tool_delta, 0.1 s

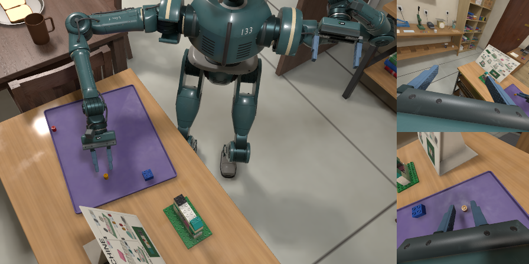R -255 1205 669, 17 68 -71, -97 0 -23, 36. L 444 799 818, -16 36 -92, -99 -2 16, 110. Base. Camera 1264, 5 82 57, 100 -6 0

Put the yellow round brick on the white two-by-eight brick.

R499500506 L500500500 B500500500
